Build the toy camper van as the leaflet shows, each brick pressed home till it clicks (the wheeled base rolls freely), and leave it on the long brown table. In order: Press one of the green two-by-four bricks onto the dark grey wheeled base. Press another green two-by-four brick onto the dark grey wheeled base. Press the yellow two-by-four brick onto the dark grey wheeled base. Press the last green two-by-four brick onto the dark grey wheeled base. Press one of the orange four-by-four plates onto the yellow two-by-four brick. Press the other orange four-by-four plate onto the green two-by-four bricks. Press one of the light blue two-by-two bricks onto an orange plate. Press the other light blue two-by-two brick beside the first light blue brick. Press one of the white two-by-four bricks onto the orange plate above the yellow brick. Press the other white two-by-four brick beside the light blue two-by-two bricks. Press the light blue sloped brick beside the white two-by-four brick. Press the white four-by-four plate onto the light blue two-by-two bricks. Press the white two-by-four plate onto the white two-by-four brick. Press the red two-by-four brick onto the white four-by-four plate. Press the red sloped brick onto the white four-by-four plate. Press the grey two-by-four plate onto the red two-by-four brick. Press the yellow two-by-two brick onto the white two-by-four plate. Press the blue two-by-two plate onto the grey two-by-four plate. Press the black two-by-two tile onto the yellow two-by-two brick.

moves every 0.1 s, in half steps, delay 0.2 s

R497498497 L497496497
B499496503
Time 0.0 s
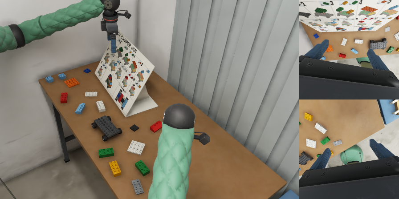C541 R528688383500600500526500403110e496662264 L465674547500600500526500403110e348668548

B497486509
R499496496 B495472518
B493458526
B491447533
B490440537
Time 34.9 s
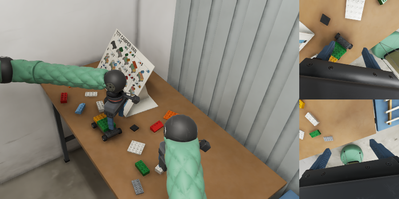C541 R528688372500600500546500411110e523662249 L481720457500600500475500403077e362682488

L574544397500420500500
L571544402502428499500e591562419
L569540407502438499500
L554536428501454498500
L532536453499472498500
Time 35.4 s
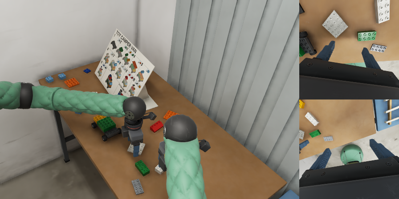C541 R528688372500600500546500411110e523662249 L500731433499600500541500409077e384699469

L513528480500486500500
hold
hold
L498498501
hold
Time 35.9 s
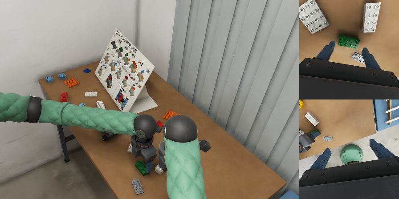C541 R528688372500600500546500411110e523662249 L507738424499600500558500418077e388704463

hold
hold
L497498503
hold
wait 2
L498512501
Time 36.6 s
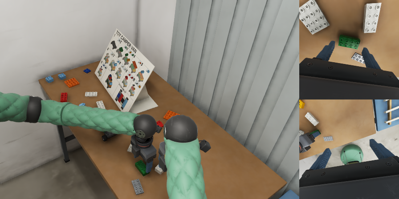C541 R528688372500600500546500411110e523662249 L507738425500600500557500418077e388704463

L499526502
L498534501
L500530500
L499522498
L498514501
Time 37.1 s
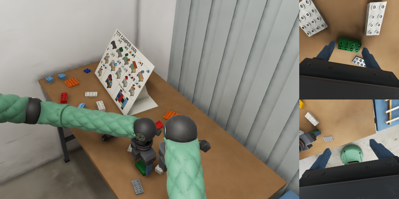C541 R528688372500600500546500411110e523662249 L507744425499600500557500418077e387705462

hold
hold
hold
L499496498499498498460
L499498498499498498460
L498498499500500500460
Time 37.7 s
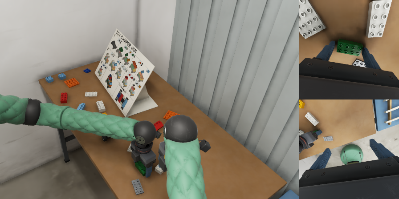C541 R528688372500600500546500411110e523662249 L507747425500600500558500418077e386706461

L498498501500500500460
L498498501500500500490
L498498501500500500490
L498498499500500500490
hold
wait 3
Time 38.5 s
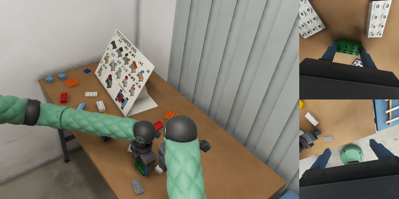C541 R528688372500600500546500411110e523662249 L507747425500600500558500419062e386706461

L492474509500496500500
L483450520500486500500
L467444543500464500500
L449456561500444500500e459502518
L442472571501430502500e448508515
L444478571501426502500e449494525
L446484564501426502500e453486530
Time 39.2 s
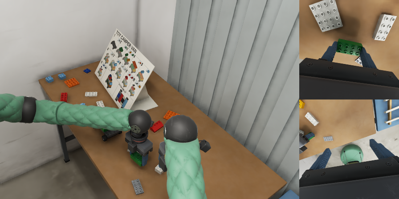C541 R528688372500600500546500411110e523663249 L499737434500600500579500438062e377706466

L451482562502428499500e456486527
L451484560500426500500e455480532
L451484560500426500500e456482527
L448482565500426500500e454488522
L445482562500428500500e452478527
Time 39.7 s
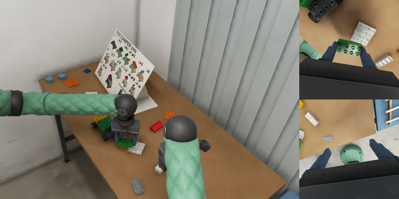C541 R528688372500600500546500411110e523662249 L486734451500600500600500500062e362701474

L444482566500432500500e450472529
L448484565500440500500e456482519
L462500547500458500500
L477510528501476502500
L488510510501490502500
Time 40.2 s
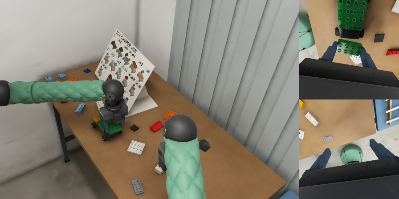C541 R528688372500600500546500411110e523663249 L473730467500600499584500555062e348697479

hold
L499496498502500499500
hold
hold
hold
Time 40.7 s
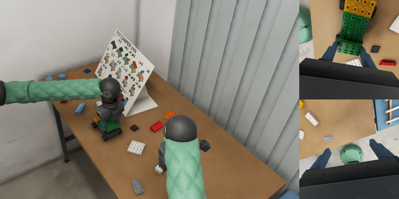C541 R528688372500600500546500411110e523662249 L471732470500600500579500561062e346698479

hold
L501496496
hold
L501496496
hold
hold
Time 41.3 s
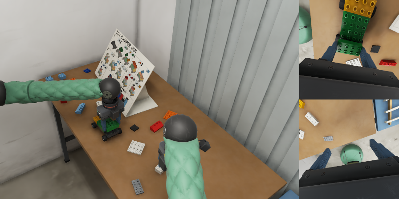C541 R528688372500600500546500411110e523662249 L471732469500600500579500561062e346698479

hold
L499502496
L500508494
L500516494
L499518498
L498516499
L496512499
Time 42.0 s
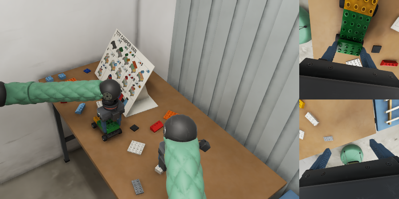C541 R528688372500600500546500411110e523662249 L471734469500600500579500561062e347699478

L498508499
L498506501
L502502499
L502502501
L502506499
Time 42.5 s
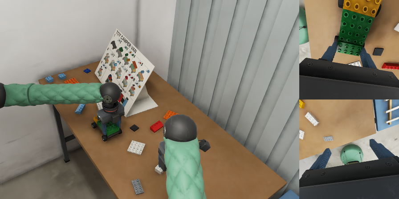C541 R528688372500600500546500411110e523662249 L471738469500600500579500561062e346700477

L499510498
L497516497
L497518497
hold
hold
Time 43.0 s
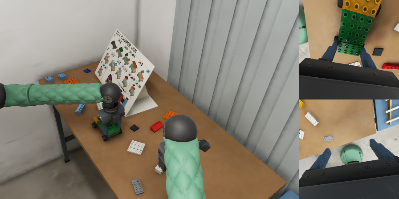C541 R528688372500600500546500411110e523663250 L471739469500600500579500561062e346700477

L498506499
L498500499
L498498499
hold
hold
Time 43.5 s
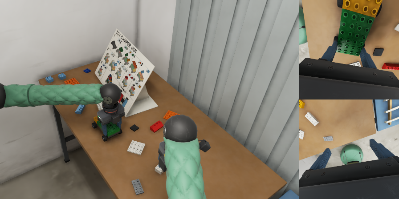C541 R528688372500600500546500411110e523663250 L471739469500600500579500561062e346700477

L499496496500500500500
hold
hold
hold
L498496499
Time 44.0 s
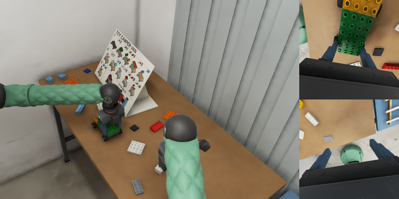C541 R528688372500600500546500411110e523663249 L471739469500600500580500561062e346700477

L498496499500500500515
L499496498500500500511
hold
L499496498
L499482498
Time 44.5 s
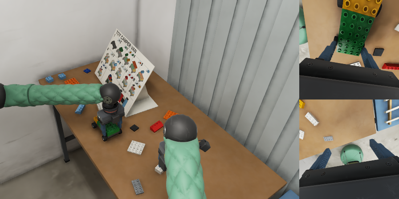C541 R528688372500600500546500411110e523662249 L471739469500600500580500561073e346700477

L502456499
L514432506500498500504
L529420514e554476513
L555426526500496500500e572454527
L580442539500490500500e593456519
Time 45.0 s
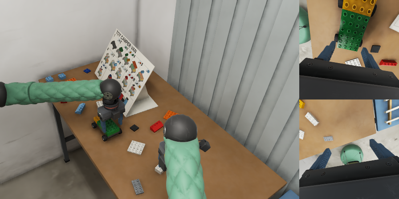C541 R528688372500600500546500411110e523662249 L472732470500600500579500561073e348699478

L599466548500484500500e610474499
L611488551500482500500e619490480
L611504553500480500500e619492472
L611514551502478499500e619488465
L611522553502476499500e622482462
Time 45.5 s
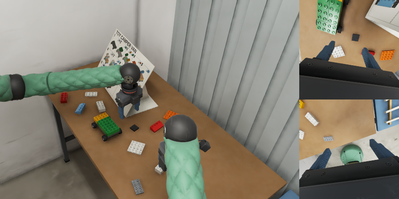C541 R528688372500600500546500411110e523663250 L496721482499600499572501570077e374690480

L609526552501478498500
L609528554501478498500
L611528551502478499500
L606530548504480499500
L592534544503484497500
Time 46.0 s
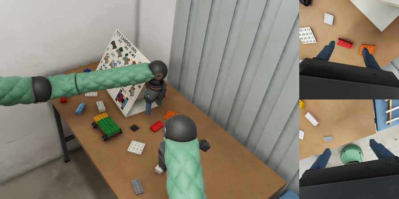C541 R528688372500600500546500411110e523662249 L524727497499600499556502583077e404684471

L565538531503490497500
L534540515
L512532505502498499500
L500518500
L498502499
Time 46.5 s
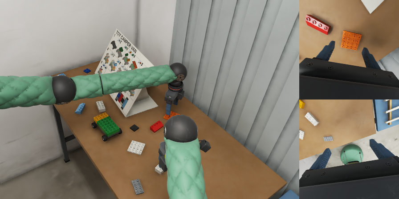C541 R528688372500600500546500411110e523662249 L542735505500600499548501588077e421676462

hold
hold
L499516498
L500534500
L499540498
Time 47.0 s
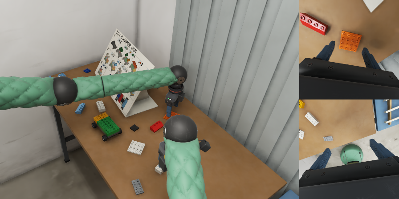C541 R528688372500600500546500411110e523662249 L542738506500600500548500588077e423676461

L498536499
L496526499
L496516499
hold
hold
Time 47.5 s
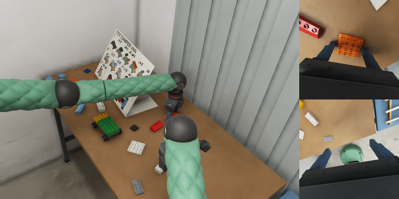C541 R528688372500600500546500411110e523662249 L543748506499600500548501588077e425677458

hold
L497496497500500500460
L497496497500500500460
L497496497500500500460
L498496499499500498460
L498496499499500498490
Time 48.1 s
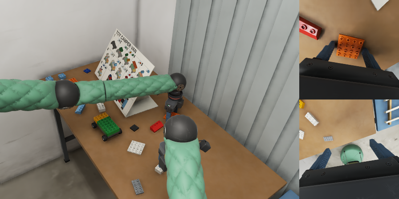C541 R528688372500600500546500411110e523662249 L543748506499600500548500588063e425678458

L496496499500500500490
L497496497500500500490
hold
hold
hold
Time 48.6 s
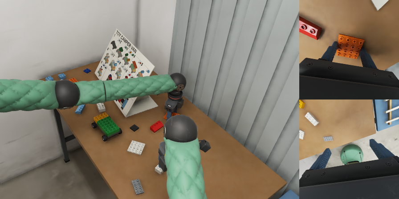C541 R528688372500600500546500411110e523662249 L543748506500600500548500588062e425678458

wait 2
L491470496
L481444491
L453434476500504500500
L426444461500510500500
L400466450500514500500e402552537
L388480443498516501500e394550535
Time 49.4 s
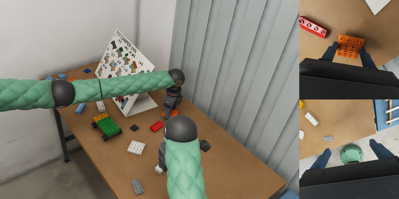C541 R528688372500600500546500411110e523662249 L539740504500600500548500587062e417681462

L379490442496518501500e392544531
L381488449496520501500e396534528
L378484459499520502500e394524529
L376480467499520502500e396514530
L370472477499522502500e391502532
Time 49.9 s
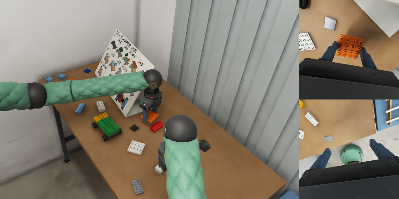C541 R528688372500600500546500411110e523662249 L511735490501600501561499579062e385694473

L371466486498522501500e391492534
L373464493498520501500e393482533
L375466499499518502500e394476531
L385484500499514502500e403476524
L400506500499510502500
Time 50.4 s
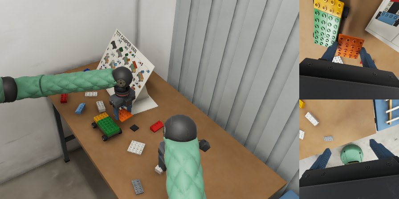C541 R528688372500600500546500411110e523663249 L476727485501600501575499566062e348692483

L433528499498506501500
L466536499
L489530499
hold
L499498498
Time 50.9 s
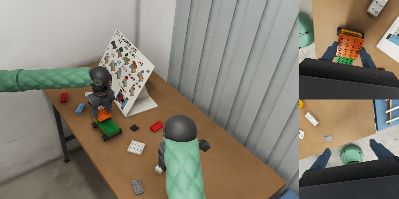C541 R528688372500600500546500411110e523663249 L459732485500600500580500561062e333690485

hold
hold
hold
L500500500
L500502500500502500500
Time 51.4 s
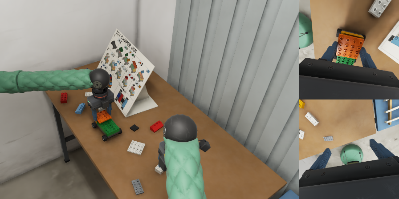C541 R528688372500600500546500411110e523663249 L459733485500600500579500561062e332690485

L500504500
L499502498
L499504496
L499504498
L502502499
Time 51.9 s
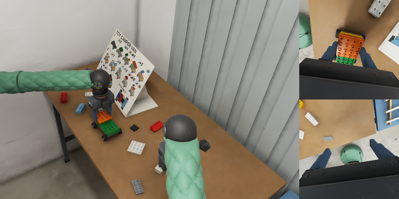C541 R528688372500600500546500411110e523663249 L459734485500600500580500560062e332690484

L502502501
L502504499
L500508500
L499508498502500499500
hold
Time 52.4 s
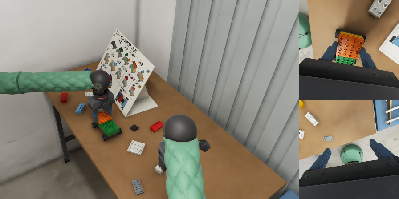C541 R528688372500600500546500411110e523663249 L459735485500600499580500560062e333691484

hold
L498504499
hold
hold
hold
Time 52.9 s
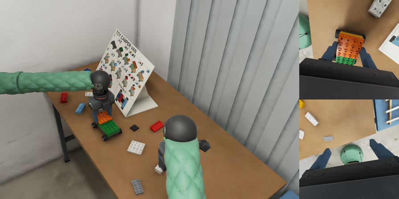C541 R528688372500600500546500411110e523663250 L459735485500600500580500560062e333691484

L499496498
hold
hold
hold
hold
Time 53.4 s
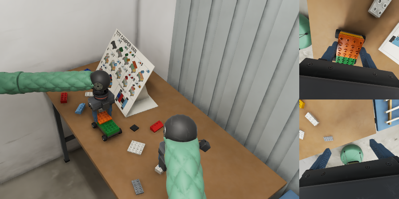C541 R528688372500600500546500411110e523663250 L459735486500600500580500560062e333691484

hold
hold
hold
L499496496500500500521
hold
